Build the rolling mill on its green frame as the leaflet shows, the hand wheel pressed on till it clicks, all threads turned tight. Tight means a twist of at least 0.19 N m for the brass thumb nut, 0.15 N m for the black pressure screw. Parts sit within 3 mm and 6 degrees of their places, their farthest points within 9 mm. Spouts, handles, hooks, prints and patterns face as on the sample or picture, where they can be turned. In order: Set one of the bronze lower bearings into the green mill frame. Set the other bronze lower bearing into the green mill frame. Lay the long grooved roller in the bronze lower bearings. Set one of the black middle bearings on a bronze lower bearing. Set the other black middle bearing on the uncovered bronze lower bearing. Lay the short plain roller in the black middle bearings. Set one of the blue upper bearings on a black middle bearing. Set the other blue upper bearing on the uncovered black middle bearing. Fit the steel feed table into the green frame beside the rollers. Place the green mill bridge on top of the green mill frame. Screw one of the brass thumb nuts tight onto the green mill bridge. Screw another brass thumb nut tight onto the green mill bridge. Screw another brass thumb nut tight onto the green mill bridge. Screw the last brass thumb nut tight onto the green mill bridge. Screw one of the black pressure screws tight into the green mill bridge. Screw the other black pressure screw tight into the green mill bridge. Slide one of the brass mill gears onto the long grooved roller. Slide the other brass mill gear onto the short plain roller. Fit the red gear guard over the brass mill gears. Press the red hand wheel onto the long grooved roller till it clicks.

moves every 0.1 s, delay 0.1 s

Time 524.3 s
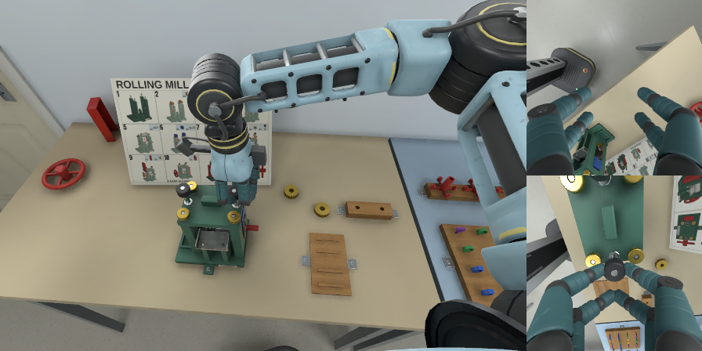C551 R491601321508600498528500596017t518484629i519517631m481505625r481496625e563535320 L387588271501600500428501569056t519536631i519464631m481464631r481536631e380554198

R494498490500577501500e500495499
R492498491499577501500e500493498
R492498493499573501500e500494498
R494498495499553501500t500532481i500452458
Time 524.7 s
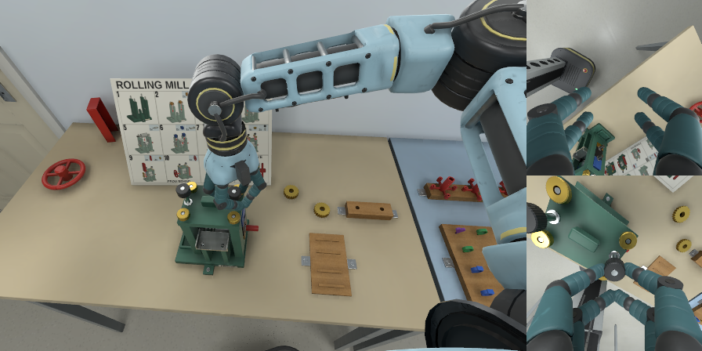C551 R489601319504600492590500544017t518484629i519517631m481505625r481496625e563533320 L387588271501600500428501569056t519536631i519464631m481464631r481536631e380554198

R497498496500530500500
R499498497500513500500
hold
hold
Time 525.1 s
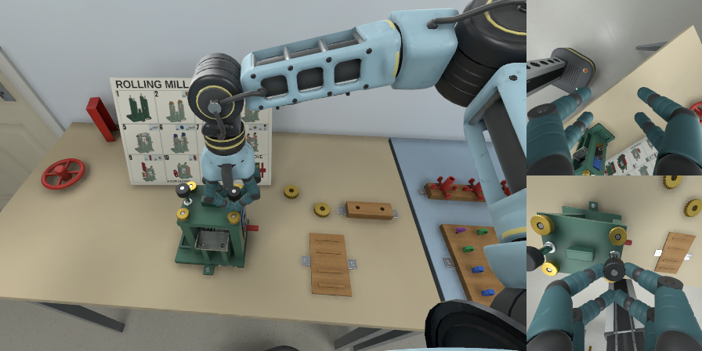C551 R488601318501600491600500509017t518484629i519517631m481505625r481496625e563532319 L387588271501600500428501569056t519536631i519464631m481464631r481536631e380554197

hold
R499498497500509501500
R498498497500518501500
R497498498500526501500
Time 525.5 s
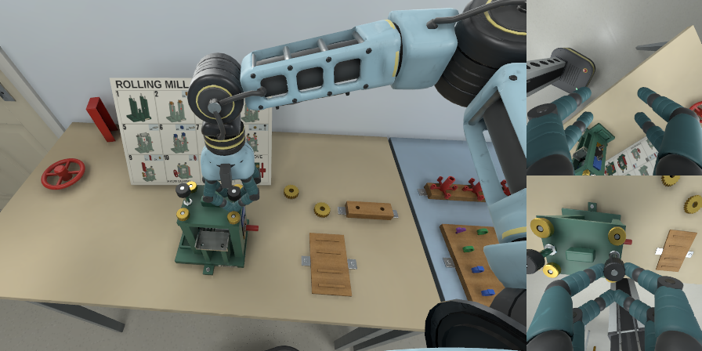C551 R487601318500600491600500503017t518484629i519517631m481505625r481496625e563532319 L387588271501600500428501569056t519536631i519464631m481464631r481536631e380554197

R496498498500530500500
R496498498500531500500
R496498499501531500500
R496498499501531501500
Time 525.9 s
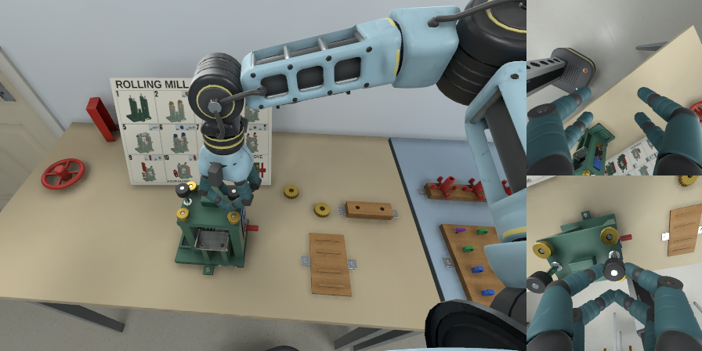C551 R486601318498600491596500471017t518484629i519517631m481505625r481496625e563531319 L387588271501600500428501569056t519536631i519464631m481464631r481536631e380554197

R496498499501531501500
R496498500500532501500
R496498500500532500500e497492498
R496498501500532500500
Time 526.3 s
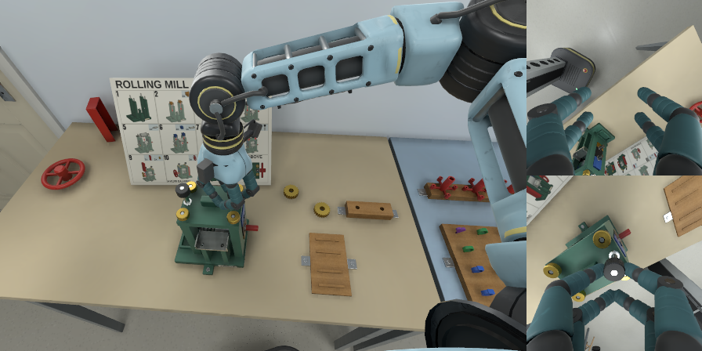C551 R485601319494600493580500440017t518484629i519517631m481505625r481496625e563530319 L387588271501600500428501569056t519536631i519464631m481464631r481536631e379554197

R496498501500531500500
R497498501501531500500
R497498501501531500500
R497498501501526500500
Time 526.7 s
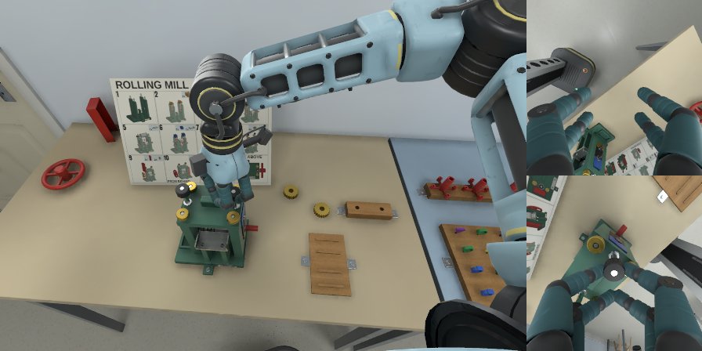C551 R484601320493600495556500417017t517483629i519517630m481505625r481496625e562528318 L387588271501600500428501569056t519536631i519464631m481464631r481536631e379554197

R500499498500497500500
hold
R501499497
hold
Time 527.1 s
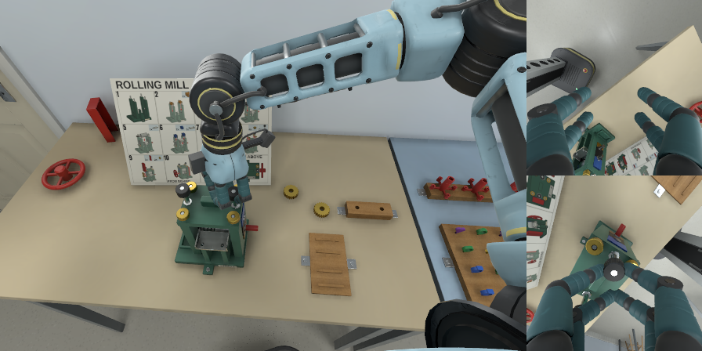C551 R483601320493600495552499415017t518483629i519517630m481505625r481496625e562528318 L387588271501600500428501569056t519536631i519464631m481464631r481536631e379554198

hold
R500499500500508500500
R499499500500515500500
R499499500501515500500
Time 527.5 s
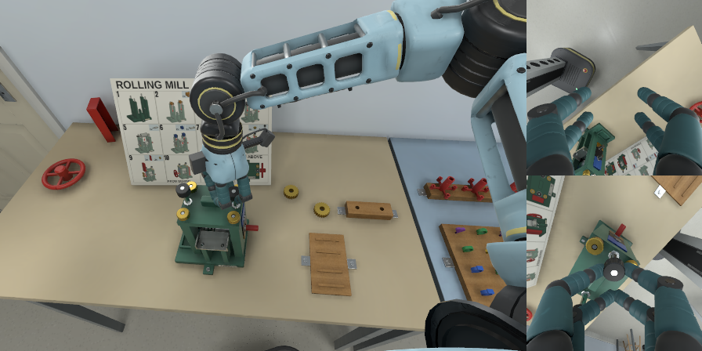C551 R484601321493600495550499414017t518483629i519517630m481505625r481496625e562528318 L387588271501600500428501569056t519536631i519464631m481464631r481536631e380554198

hold
R500499499
Rt502532482
hold
